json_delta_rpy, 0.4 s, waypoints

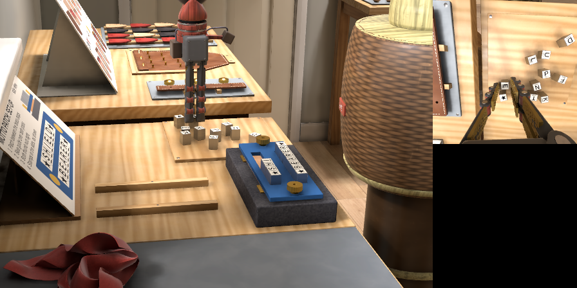R 543 11 39, -1 0 -100, -24 97 0, 28. Camera 527 1555 555, -2 -93 -36, -100 2 1

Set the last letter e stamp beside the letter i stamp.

{"arm": {"position": {"x": -0.3, "y": -0.2, "z": -1.1}, "rotation": {"roll": 0.1, "pitch": -0.2, "yaw": 0.1}, "grip": 0.10}}
